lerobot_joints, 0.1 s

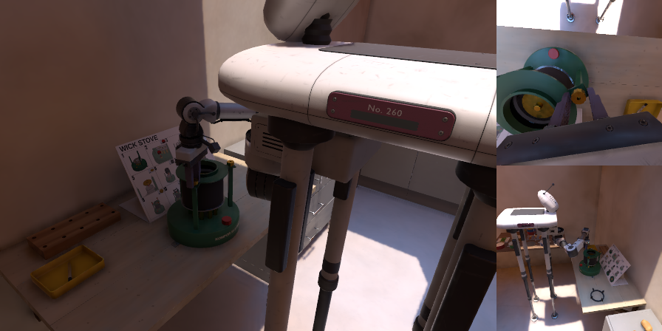R joints 78 95 -74 139 -75 96 -134, 543 -41 240, 1 0 -100, -28 96 -1, 32. Torso joints 689. Base. Camera -98 585 725, 52 -74 -44, -81 -59 3
{"j1.pos": 77.8, "j2.pos": 95.4, "j3.pos": -73.8, "j4.pos": 139.1, "j5.pos": -74.5, "j6.pos": 96.5, "j7.pos": -133.7, "grip.pos": 29, "t1.pos": 689.5, "forward.pos": 0.0, "left.pos": 0.0, "turn_left.pos": 0.0}

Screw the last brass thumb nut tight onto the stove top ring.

{"j1.pos": 77.2, "j2.pos": 93.3, "j3.pos": -73.0, "j4.pos": 139.0, "j5.pos": -75.3, "j6.pos": 98.6, "j7.pos": -157.1, "grip.pos": 0, "t1.pos": 689.9, "forward.pos": 0.1, "left.pos": 0.0, "turn_left.pos": 0.0}
